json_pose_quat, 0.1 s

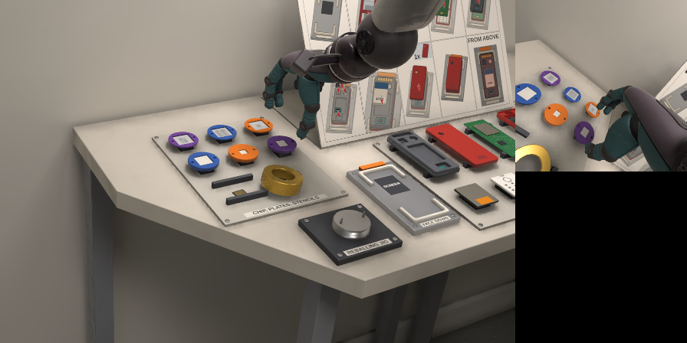R 637 95 72, 21 3 -98, 98 8 21, 60, tips 15 9 124, 24 84 126, 6 83 125, -10 40 66, -22 39 60. Base. Camera -221 682 608, 72 -46 -53, -49 -87 9
{"arm": {"position": [0.637, 0.095, 0.072], "rotation": [0.066, 0.674, 0.731, 0.081], "gripper": 0.060, "thumb": [0.015, 0.009, 0.124], "index": [0.024, 0.084, 0.126], "middle": [0.006, 0.083, 0.125], "ring": [-0.010, 0.040, 0.066], "little": [-0.022, 0.039, 0.060]}, "base": [0.000, 0.000, 0.000]}

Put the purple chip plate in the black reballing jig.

{"arm": {"position": [0.641, 0.096, 0.052], "rotation": [0.022, 0.677, 0.735, 0.026], "gripper": 0.051, "thumb": [0.015, 0.017, 0.124], "index": [0.023, 0.080, 0.125], "middle": [0.006, 0.079, 0.125], "little": [-0.021, 0.039, 0.059]}}
